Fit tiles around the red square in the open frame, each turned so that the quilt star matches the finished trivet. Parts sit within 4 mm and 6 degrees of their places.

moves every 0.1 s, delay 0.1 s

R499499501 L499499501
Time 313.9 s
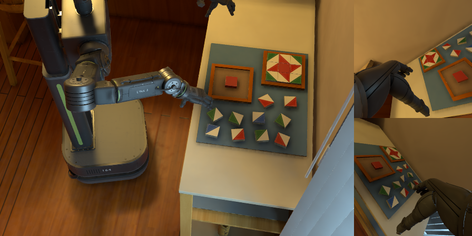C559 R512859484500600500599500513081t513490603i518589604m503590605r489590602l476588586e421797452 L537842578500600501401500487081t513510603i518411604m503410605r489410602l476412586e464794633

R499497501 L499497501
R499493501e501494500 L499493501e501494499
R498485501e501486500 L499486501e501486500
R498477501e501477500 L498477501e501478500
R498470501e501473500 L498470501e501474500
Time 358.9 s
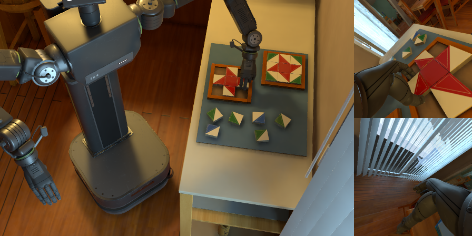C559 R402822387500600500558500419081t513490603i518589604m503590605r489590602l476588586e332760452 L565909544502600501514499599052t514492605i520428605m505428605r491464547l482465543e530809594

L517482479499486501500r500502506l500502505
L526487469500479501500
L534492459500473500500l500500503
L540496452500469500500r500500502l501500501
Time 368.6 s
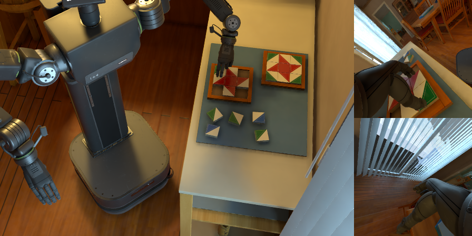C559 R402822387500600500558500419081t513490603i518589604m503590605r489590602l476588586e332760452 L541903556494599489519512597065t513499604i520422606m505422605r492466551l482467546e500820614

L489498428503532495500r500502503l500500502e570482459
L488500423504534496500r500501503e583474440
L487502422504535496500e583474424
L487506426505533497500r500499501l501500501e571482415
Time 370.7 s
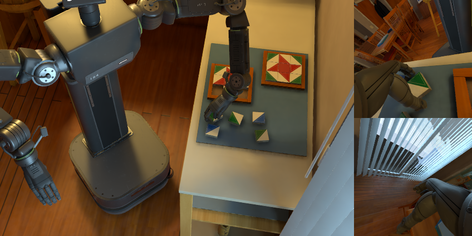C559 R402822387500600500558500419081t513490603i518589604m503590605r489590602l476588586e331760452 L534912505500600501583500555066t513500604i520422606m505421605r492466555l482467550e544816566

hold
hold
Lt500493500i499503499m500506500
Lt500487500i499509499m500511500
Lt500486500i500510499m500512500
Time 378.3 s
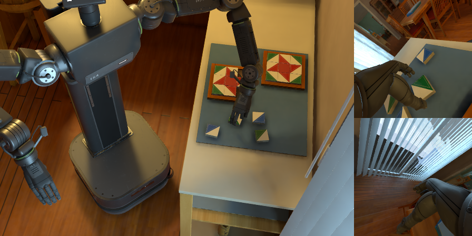C559 R402822387500600500558500419081t513490603i518589604m503590605r489590602l476588586e331760452 L555906501500600500539500592066t513500605i520422605m506421605r492466556l482467550e542815572

hold
L499507501
L499514502
L499517502
L500514501501500500500e503504490
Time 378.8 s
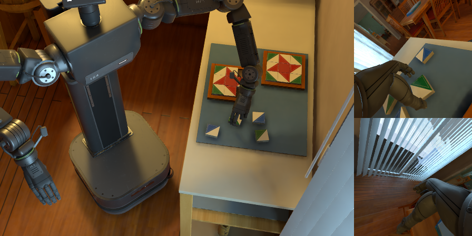C559 R402822387500600500558500419081t513490603i518589604m503590605r489590602l476588586e331760452 L555908501500600500540500592066t513500605i520422605m506421605r492466556l482467550e542816571

L500508501
hold
L499501501500500500500
hold
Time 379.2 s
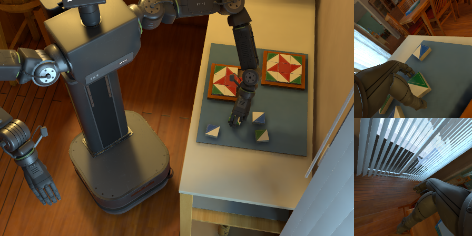C559 R402822387500600500558500419081t513490603i518589604m503590605r489590602l476588586e331760452 L555912501500600501540499592066t513500605i520422605m506421605r492466556l482467550e543817569

hold
hold
Lt500495500i500505500m500505500
Lt500490500i500511500m500511500
Lt500489500i500511500m500512500
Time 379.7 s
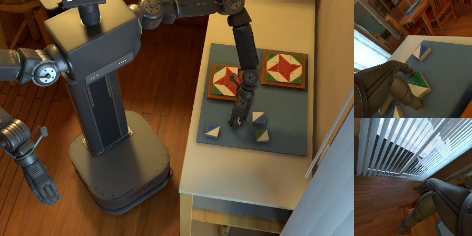C559 R402822387500600500558500419081t513490603i518589604m503590605r489590602l476588586e331760452 L555912501500600501540499592065t513500605i520422605m506422605r492466556l482467550e543817569

Lt500489500i500510500m500511500
Lt500497500i500505500m500505500
Li500501500m500501500
Lt500493500i500502500m500502499r500500498l500500498
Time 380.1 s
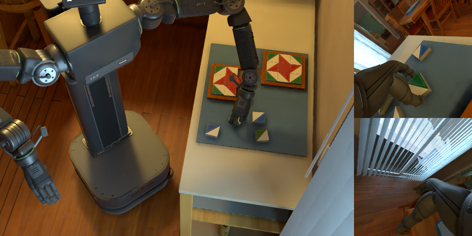C559 R402822387500600500558500419081t513490603i518589604m503590605r489590602l476588586e331760452 L555912501500600501540499592047t513492605i520433606m506433606r492466556l482467550e543817569

Lt500490499m500503498l501500498
Li499504499m500504499r500500497
Lt501491499i499505499m500505499l501500498
L500498501r500500498
L500497501r500500498l500500498
L500492500r500500498l500500498
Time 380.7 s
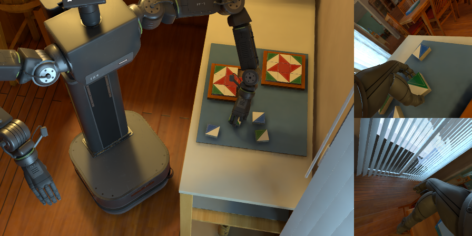C559 R402822387500600500558500419081t513490603i518589604m503590605r489590602l476588586e331760452 L555912501500600501540499592046t513491605i520433605m506432605r492466552l483467547e543817569

L499487500
L499480501500498500500r500500498l500500498
L500473504500494500500
L501472508500486500500
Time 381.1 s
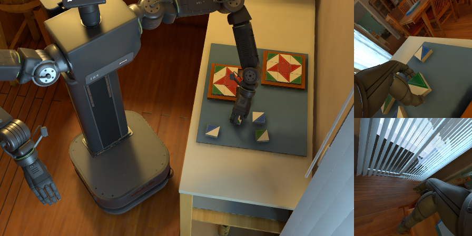C559 R402822387500600500558500419081t513490603i518589604m503590605r489590602l476588586e331760452 L555909501500600501539499592046t513491605i520433605m506432605r492467550l482467545e543816571

L503477514500478500500r500499498l500499499
L504485519500470500500
L506492522500463500500
L505496524500460500500
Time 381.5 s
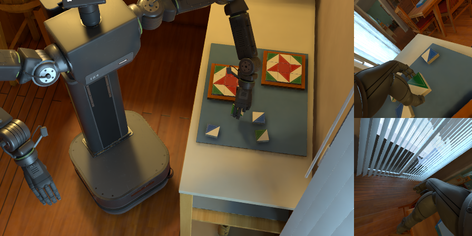C559 R402822387500600500558500419081t513490603i518589604m503590605r489590602l476588586e331760452 L556901505500600501519499598046t513491605i520433605m506432605r492466548l482466544e539811580

L505498523499460501500
L504498521499462501500t500491499r500499499l500499499
L504499521499462501500
L505499522499460500500
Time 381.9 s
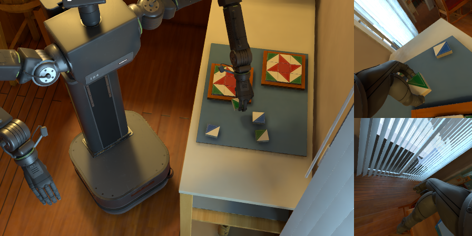C559 R402822387500600500558500419081t513490603i518589604m503590605r489590602l476588586e331760452 L558901513499600502474498597046t513491604i520433605m506433605r492465548l482466543e534809588

L506499524499458499500
L507498524499456499500
L508499525500455499500
L508500525500455499500e501498501
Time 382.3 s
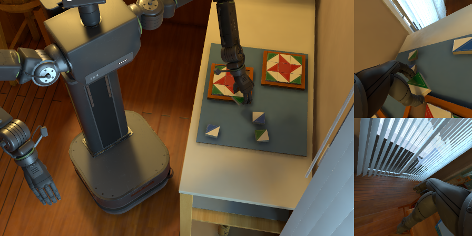C559 R402822387500600500558500419081t513490603i518589604m503590605r489590602l476588586e331760452 L560901520499600501434498575046t513491604i520433605m506433605r492465547l482465543e530809593

L507502525500457499500
L506504523500461499500
L504505518501469500500
L503506513501478500500
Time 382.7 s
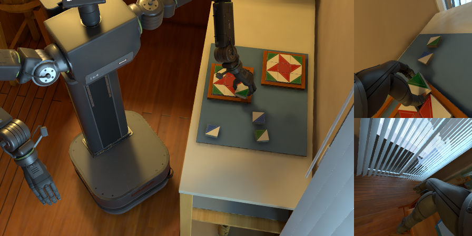C559 R402822387500600500558500419081t513490603i518589604m503590605r489590602l476588586e331760452 L563901528500600500406500535046t513491604i520433605m506433605r492465547l482465543e531808593

L501504508501486500500
L500502505
hold
hold
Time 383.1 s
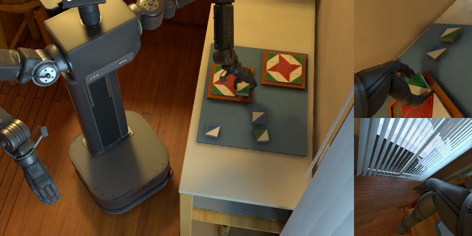C559 R402822387500600500558500419081t513490603i518589604m503590605r489590602l476588586e331760452 L564903531500600501401500515046t513491604i520433605m506433605r492465547l482465543e532809591

hold
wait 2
L500504500501499500500
L500508500
L500511500
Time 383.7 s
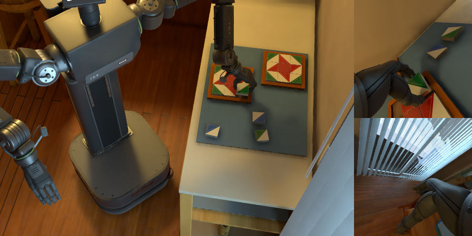C559 R402822387500600500558500419081t513490603i518589604m503590605r489590602l476588586e331760452 L564904532500600501401500514046t513491604i520433605m506433605r492465547l482465543e532809591

L500510500
L499507501
L497504503
L498503503500500502500
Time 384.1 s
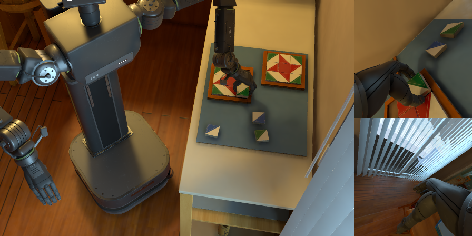C559 R402822387500600500558500419081t513490603i518589604m503590605r489590602l476588586e331760452 L564907531500600502401499513046t513491604i520433605m506433605r492465547l482465543e534810588

L499502502501500505500
L502502501501500509500
L502502500501500512500
L502501500
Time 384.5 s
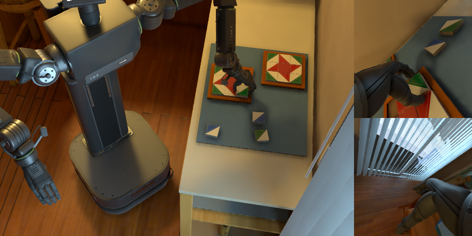C559 R402822387500600500558500419081t513490603i518589604m503590605r489590602l476588586e331760452 L564908532493600503401493513046t513491604i520433605m506432605r492465547l482465543e534810588

L501500500500500505500
hold
hold
hold
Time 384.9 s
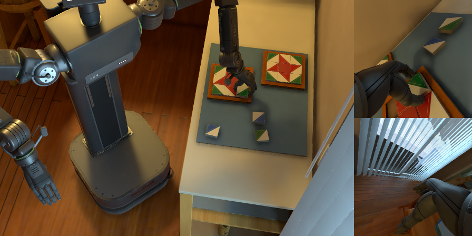C559 R402822387500600500558500419081t513490603i518589604m503590605r489590602l476588586e331760452 L564908532487599503402486513046t513491604i520433605m506433605r492465547l482465543e534810588

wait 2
Lt500495500i500502500m500502500
L499498500t500499500i500500501m500501500
L499497500t500501500i500499500m500499500
L499495501t500502500i500498500m500498500
L499491501t500502500i500498500m500497500
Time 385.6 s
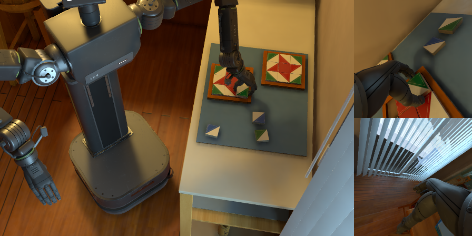C559 R402822387500600500558500419081t513490603i518589604m503590605r489590602l476588586e331760452 L564908532487599503402486513049t513493604i520431606m506431605r492465547l482465543e534810588

L500487500t500503500i500497500m500496500
L502486493500499500500t500507500i500491500m500491500r500500501l500501501
L504487485500498499500r500501505l500502505
L509490471500496498500l500501503
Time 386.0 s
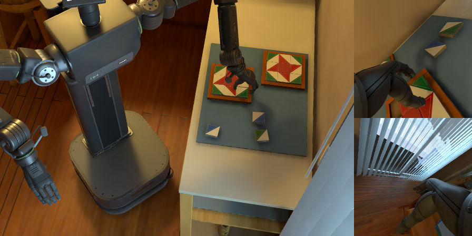C559 R402822387500600500558500419081t513490603i518589604m503590605r489590602l476588586e331760452 L565904531487599503402487512059t513497604i520425606m506425605r492465548l482465543e533809590

L513493458500495496500l501501505
L518495444500493495500
L521497435500492494500r500500502l501501503
L522499430500491494500
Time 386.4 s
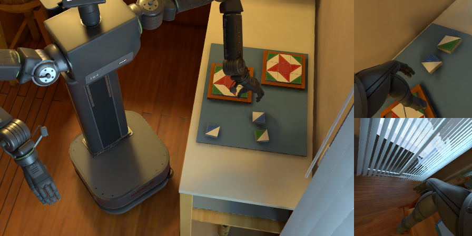C559 R402822387500600500558500419081t513490603i518589604m503590605r489590602l476588586e331760452 L569902517491600502401490506066t513500604i520422605m506422605r492466552l482467548e539811580

L522502429499491494500l500500501
L520504432499492494500r500500502l500500501
L518507439499492495500
L514508452499494495500
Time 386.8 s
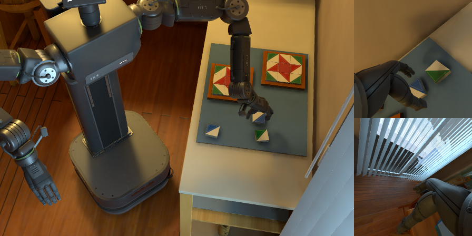C559 R402822387500600500558500419081t513490603i518589604m503590605r489590602l476588586e331760452 L577903493497600501400497496066t513500604i520422605m506422605r492466554l482467550e546816558

L510508466
L506506481499498497500
L503503491
hold
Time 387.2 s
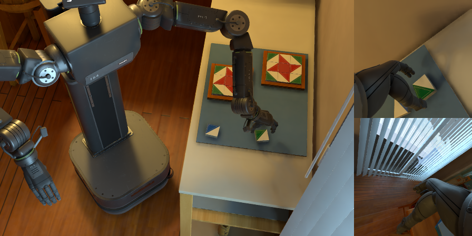C559 R402822387500600500558500419081t513490603i518589604m503590605r489590602l476588586e331760452 L580906482500600500400500492066t513500604i520422605m506422605r492466555l482467550e547820544

hold
hold
hold
L500499501
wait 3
L499507500
L498515500500499501500e499505490
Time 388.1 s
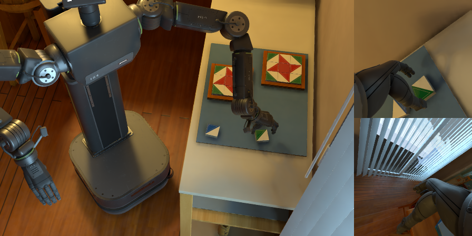C559 R402822387500600500558500419081t513490603i518589604m503590605r489590602l476588586e331760452 L581906481501600500400501492066t513500604i520422605m506422605r492466555l482467550e547820543

L498518500
L498514500
L499508501
hold
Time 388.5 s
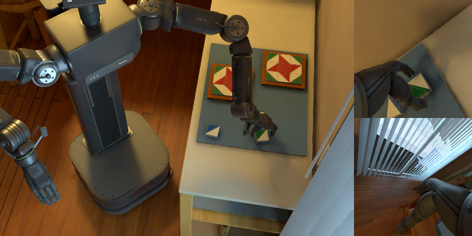C559 R402822387500600500558500419081t513490603i518589604m503590605r489590602l476588586e331761452 L580911481500600500400500491066t513500604i520422605m506422605r492466555l482467550e546822540

hold
hold
hold
Lt500493500i500505500m499506500
Lt500488500i500511500m499511500
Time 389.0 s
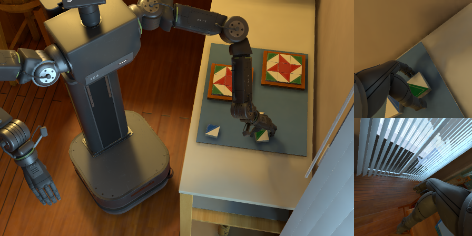C559 R402822387500600500558500419081t513490603i518589604m503590605r489590602l476588586e331761452 L580912481500600500400500491066t513500604i520422605m506422605r492466555l482467550e546823540

Lt500487500i500512500m500512500
Lt500498500i500503500m500504500
Lt500496500i500501500m500501500r500500499l500500499
Lt500491500i500502500m500502499r500500497l500500498
hold
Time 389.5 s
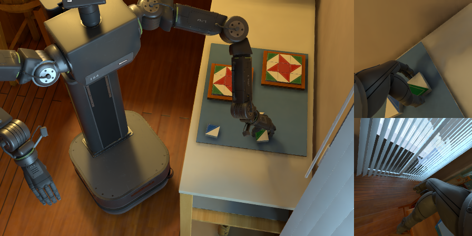C559 R402822387500600500558500419081t513490603i518589604m503590605r489590602l476588586e331761452 L580912481500600500400500491049t513492604i520430605m505431606r492466555l482467550e546823540

Lt500490499i500505500m500505499l501500498
Lm500506499r499500498l501500498
L500497501t501492499r499500498
L499493501r500500498l500500498
L499487500t501491499r500500498l500500498
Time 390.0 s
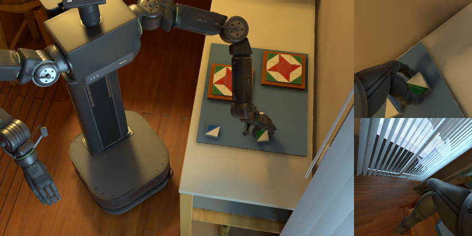C559 R402822387500600500558500419081t513490603i518589604m503590605r489590602l476588586e331761452 L580912481500600500400500491046t513490605i520431606m505431605r492466551l483467547e546823540

L499480504500502500500
L498473510500506500500r500500498l500500498
L496472521500513500500
L494477533500522500500
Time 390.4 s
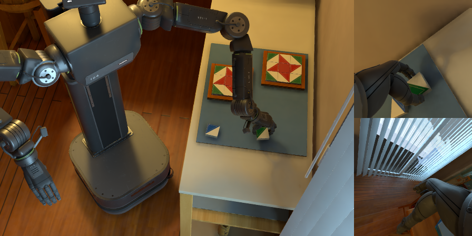C559 R402822387500600500558500419081t513490603i518589604m503590605r489590602l476588586e331761452 L580906482500600500400500493046t513490604i520431606m505431605r492466549l482467545e547820543

L491485545499530500500
L489492554499536500500r500499499l500499499
L487497561499540500500
L486499564500543500500
